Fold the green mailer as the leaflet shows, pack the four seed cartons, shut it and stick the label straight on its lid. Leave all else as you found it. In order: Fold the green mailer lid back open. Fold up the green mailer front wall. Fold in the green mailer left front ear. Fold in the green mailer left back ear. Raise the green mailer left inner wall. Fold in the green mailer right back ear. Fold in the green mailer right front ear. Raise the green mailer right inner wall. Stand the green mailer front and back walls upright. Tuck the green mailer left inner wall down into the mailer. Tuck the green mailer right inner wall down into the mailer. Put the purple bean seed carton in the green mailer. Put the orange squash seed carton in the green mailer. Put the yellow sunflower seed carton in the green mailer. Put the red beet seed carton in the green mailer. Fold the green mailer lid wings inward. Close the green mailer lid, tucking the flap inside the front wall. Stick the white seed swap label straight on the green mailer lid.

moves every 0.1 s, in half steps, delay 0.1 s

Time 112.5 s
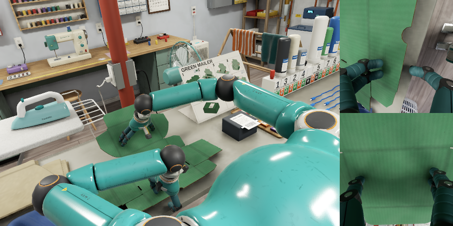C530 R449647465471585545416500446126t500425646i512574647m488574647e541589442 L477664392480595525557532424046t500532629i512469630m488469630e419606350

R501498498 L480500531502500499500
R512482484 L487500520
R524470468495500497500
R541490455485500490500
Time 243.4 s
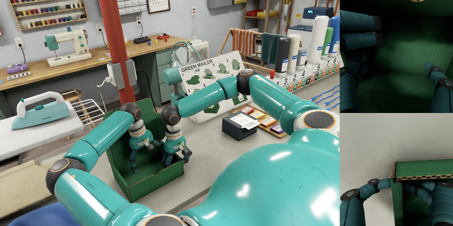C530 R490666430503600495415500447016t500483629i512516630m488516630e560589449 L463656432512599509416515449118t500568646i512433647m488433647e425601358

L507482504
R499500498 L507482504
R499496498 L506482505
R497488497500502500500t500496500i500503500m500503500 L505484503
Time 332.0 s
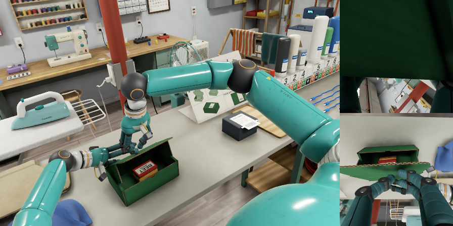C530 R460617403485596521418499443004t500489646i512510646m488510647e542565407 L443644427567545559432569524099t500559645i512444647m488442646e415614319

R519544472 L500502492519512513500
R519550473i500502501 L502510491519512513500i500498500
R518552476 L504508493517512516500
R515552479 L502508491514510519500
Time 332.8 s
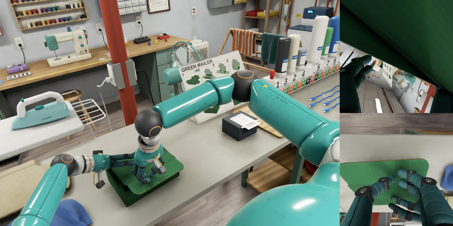C530 R467639393485597521418500443005t500489646i512510647m488510647e544575411 L444647423565550557424543549100t500559645i512442647m488442646e413615316

R506540492513502509500
R506534492515500510500
R505536494517500509500e496506499
R502538499518500511500e491508497
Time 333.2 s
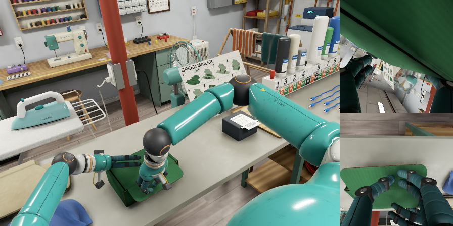C530 R468647391479593530418500443005t500489646i512511647m488510647e544578412 L444648423564553556423539551100t500559645i512442647m488442646e413614316

R498538507520500513500
R495536512519500513500
R494536514515500510500i500500499
R496528514510502505500 L501502502
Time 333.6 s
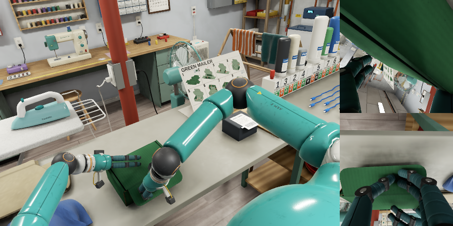C530 R467653391470585542418499443004t500489646i512511647m488508645e542580411 L444647423564553556423539551100t500559645i512442647m488442646e413614316

R498512507502502499500t500499500m500503502
R502492501492502494500m500504503
R507478496484500488500m500505504 Lt500499501
R505462496479500485500
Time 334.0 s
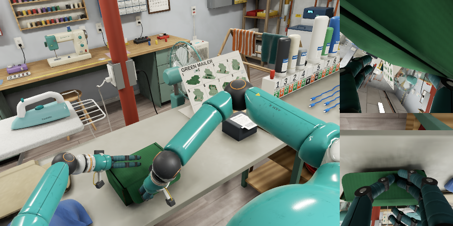C530 R468654392471586542418500443004t500488645i512511646m488508645e541582411 L444648423564553556423539551101t500560645i512442647m488442646e413614316

R499452498476500484500m500505502 L500498500499500498500
R496444501481500487500 L499496502497496488500
R493440506487500491500 L497494505494490479500t500498500
R491438513489500493500e505468494 L497492505491488476500
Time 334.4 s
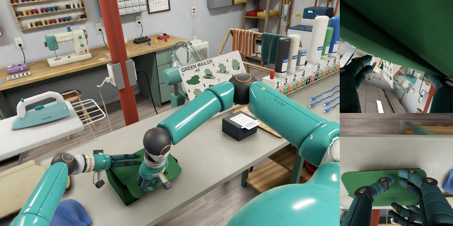C530 R468644391480594529418500443007t500488645i512511646m488513648e544577411 L444647423565550557424544549100t500560646i512442647m488442646e413615316

R490440515490500495500i500500501m500498499e502470493 L497492505487488479500
R487442519493500496500e500472492 L498492507485488479500
R485442521494500495500e496478493 L497490509484488482500
R485448519e496484493 L497492509483488484500
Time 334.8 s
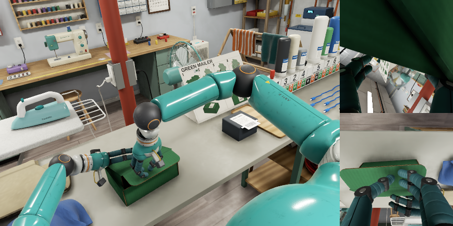C530 R465630395484596523418500443006t500488645i512511647m488512647e545571410 L443645425568544559429560537099t500558646i512442647m488442646e414616316

R486454517502500501500e497480490 L498492509483490486500
R496472501513500509500 L500494506489494491500
R507494481524500516500 Lt500501500
R510502472528500519500 L500498500500498500500
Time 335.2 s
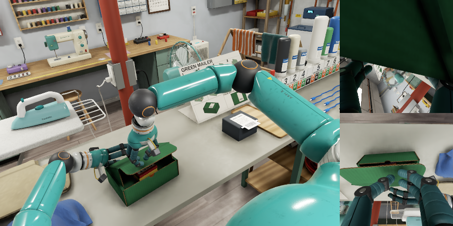C530 R464623396481594528418500443006t500488645i512511647m488511647e544566409 L443643426568545558432569526099t500558646i512442647m488442646e415614319

R510504470531500520500 L500500500
R510504470531500520500
R510504470528500519500 L498500501498500501500
R509504472528500519500
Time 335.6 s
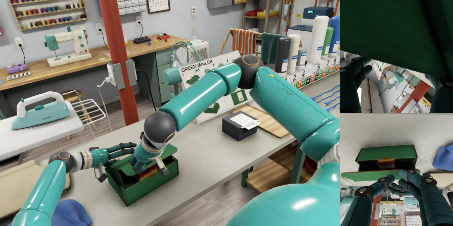C530 R466623390467581548418500443006t500488645i512511647m488511647e545563407 L443643426567545559432569525100t500559646i512442647m488442646e414614318

R509504474527500519500
R506502484516500512500
Re493492492
hold
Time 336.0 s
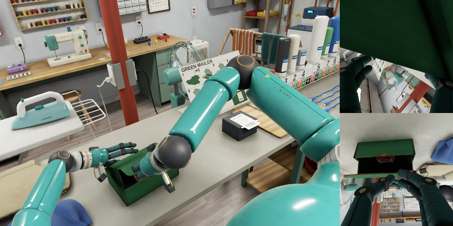C530 R467623386459569559418500443006t500488645i512511647m488511647e541561404 L443643426567545558432569525100t500559646i512442647m488442646e414614319

hold
R493516506494498495500 L501500496502498499500
R491532511492498494500 L500500494
R493538511505498503500
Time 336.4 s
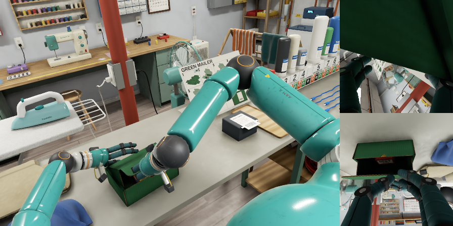C530 R466626387460571557418500443006t500488645i512511647m488511647e541561404 L443643426567545559432569525100t500559646i512442647m488442646e414614318

R496536507520500513500
R494540508524500516500 L501500498500500500500t500499500
R489540514519500515500
R485538521514500512500 L504502499
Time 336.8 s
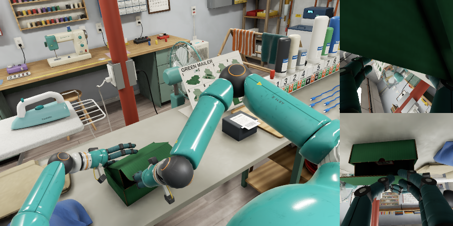C530 R465633388454561565418500442006t500488645i512511647m488511647e536567404 L442643426567545560431568525102t500561645i512442647m488442646e414614317

R483536526511498507500t500500501 Lt500497500
R479530529500498500500
R479522529489500493500e512506511 Lt500496501
R481514528480500487500e518496511
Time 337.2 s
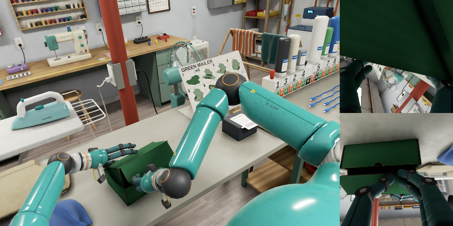C530 R461640393452557567419500442005t500489646i512511647m488511647e534573404 L442643426567545560431568525101t500560645i512442647m488442646e414614317

R483510526474500483500
R485508525471500479500
R484506524471500479500
R490504515480500487500
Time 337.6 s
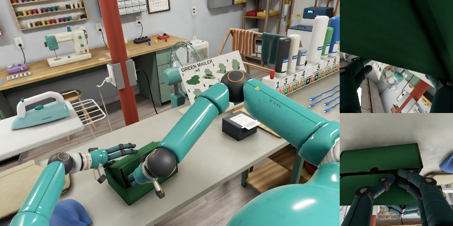C530 R458643398461574555419501442004t500488646i512511647m488509646e538572406 L442643426567545560431568525100t500559645i512442647m488442646e414614317

R496500507
Rm500503502 L504500499
hold
R499500502m500504502
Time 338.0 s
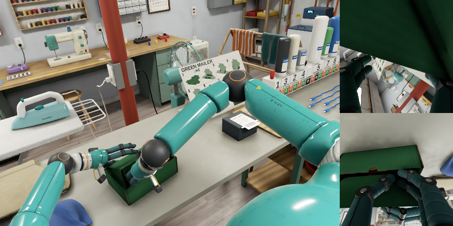C530 R457643399464579550419500441004t500488646i512511647m488509646e539573407 L442643426567545560431568525100t500559645i512442647m488442646e414614317

R503504503495498497500 L504502499502498501500
R507506502489496493500 L504502499505498503500t500497501
R509508502487494491500 L504502499505496503500
R509508502487494491500m500503501 L503502497506496505500
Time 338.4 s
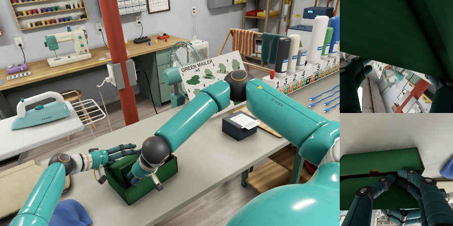C530 R458644399466582545420500440005t500488646i512511647m488510647e540573408 L442644426565544561430566526100t500559646i512442647m488442646e413614316

R509510503486494489500 L503504497506496505500
R507508502486494489500 L503504497506498505500t500498500
R504506501483496486500 L503504497506502505500
R502504499478500483500e495500497 L503504497506504507500
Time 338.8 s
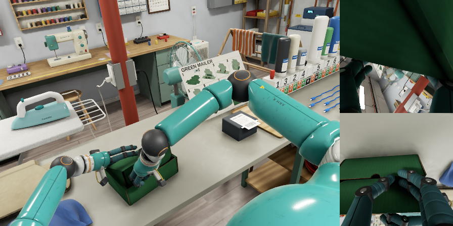C530 R460646399471589535423500436006t500488646i512511647m488512647e543574410 L443644425563544564427562528098t500558646i512442647m488442646e412615313

R502504499476500482500m500501500 L503506495507504508500t500499500
R501502498478500482500m500500501 L503506495507504510500t500500499
R504502493486500488500m500499500 L503508495508506512500
R505502490 L502508493508508514500t500501500
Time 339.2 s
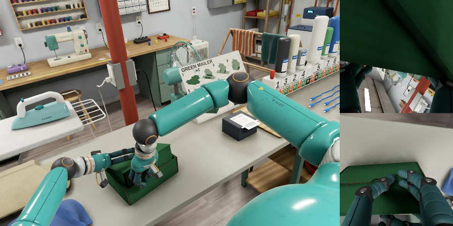C530 R461647398483596521423500436006t500488646i512511647m488512647e542575410 L443645424562545565424555534098t500558645i512442647m488442646e412616312

R509502489
R511498488 L501502498501502504500t500501500
R517480480 Lt500501500
R523466472
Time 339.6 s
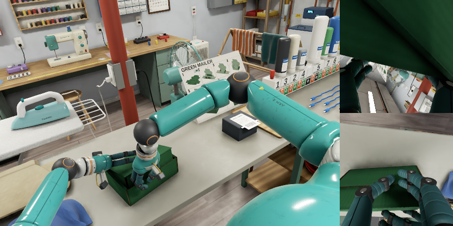C530 R464647395484597520423500436006t500488646i512511647m488511647e542575410 L444646424561546564422550538099t500559645i512442647m488442646e411616312

R517474478m500499500
R506490492
hold
hold
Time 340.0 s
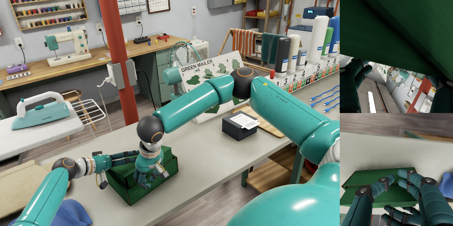C530 R466642392483597520423500436005t500488646i512511647m488510647e544572410 L444646424561546564422550538100t500559645i512442647m488442646e411616312

R512470528494498495500
R522444554489496493500
R521444571489498493500
R513464580491498492500e525492507
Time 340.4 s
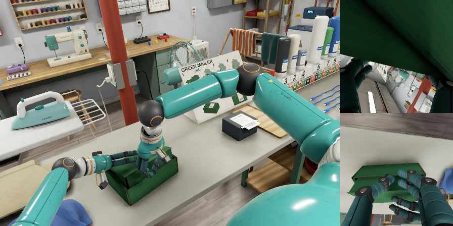C530 R469634400486598515424500435005t500488646i512511647m488510647e548570412 L444646424561546564422550538100t500559645i512442647m488442646e411616312

R503480587494498493500
R497492588497500497500
R500512565498500499500
R505524536 L498500501t500495500i500504500m500505500
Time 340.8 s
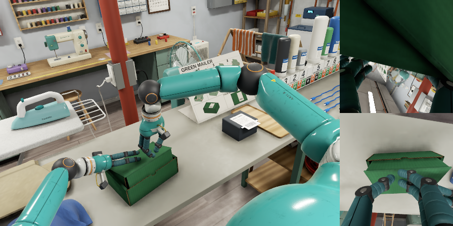C530 R470631418490599511424500435005t500488646i512511647m488510647e551571413 L444646424561546564422550538100t500559645i512442647m488442646e412616312

R506528513 L497494503t500488500i500512500m500512500
R504522499 L494488508m500512500
R505520494 L492484509t500492500i500512500m500512500e500486508
R505522494 L494480508t500507500i500511500m500511500e498484507
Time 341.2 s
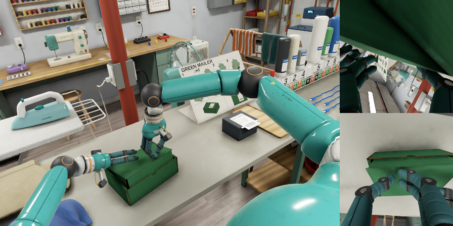C530 R471636420490599511425500434005t500488646i512510647m488510647e552574415 L443644425562546564422550538079t500549645i512452647m488453646e412616313

R505522494 L495458504t500500501i500504500m500505500e494474502
R505520494 L496438495496498499500t500502500i500502500m500502500
R503514495 L491446478486494494500t500490500i500503500m500502500
R503516497499500498500 L487476462476490490500t500495500m500503500
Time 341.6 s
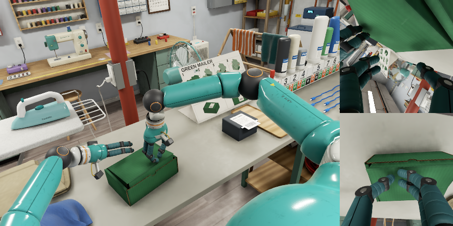C530 R472640419490599511424500434005t500488646i512510647m488510647e553576415 L442635424561547563422552536074t500551646i512458647m488460646e410610313

R501516498e496502499 L483488457472488490500t500485499i500512499m500512499
R501516498 L485490456470490490500t500496500i500502500m500501500
R501514498 L486488458470490490500t500496499
R502516499i500501500 L485490456470488490500
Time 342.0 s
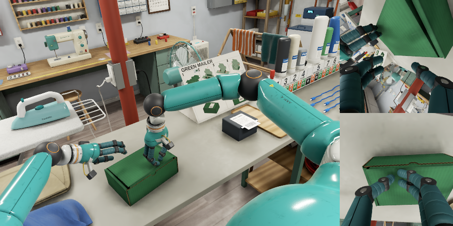C530 R473643419491599511425500434005t500488646i512510647m488510647e553577415 L438632415560556558424563517057t500540646i512465646m488465646e407602307

R502516499 L485490456472488490500t500499500
R501514498 L483490457472490490500e492468481
R500508500 L484490459472490490500
R500504500 L484488459471488492500
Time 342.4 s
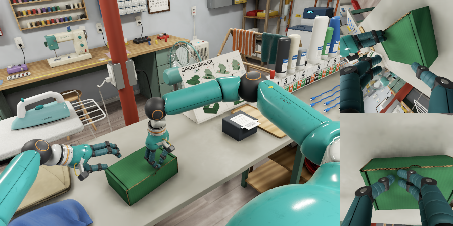C530 R473646418491599511425500434005t500488646i512510646m488510647e553578416 L434630405559563550429570496060t500539645i512463647m488462646e405596302

Rt500500499 L485490456470490490500
L483490457472490490500
L484492459472488490500
L486490460472490491500
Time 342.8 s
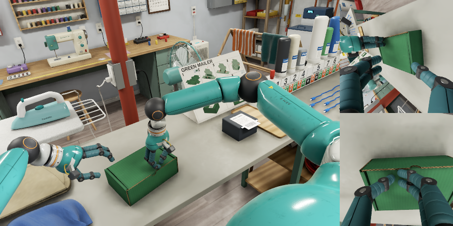C530 R473647418491599511425500434005t500489645i512510646m488510647e553579416 L431628395560569541436572474059t500539646i512463647m488462646e404591298

L493494475482494495500
Ri500501501 L496498493
hold
hold
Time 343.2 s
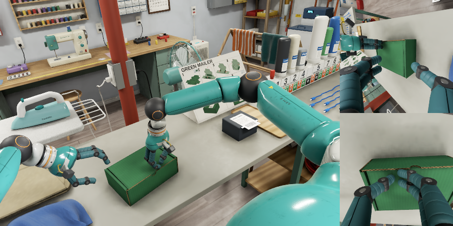C530 R473647418491599511425500434005t500488645i512510646m488510647e553579416 L429627391561571536439571463059t500539646i512463647m488462646e403589296

Ri500502501
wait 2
R500504500
R500506500
R500508500
hold
R501508502i500503502
hold
Ri500504502
hold
R501500502t500491501i500514502m500509500 L500500500500498500500t500492500i500508500m500508500
R501486502t500487501i500520502m500513500 L500500500500496500500t500488500i500512500m500512500
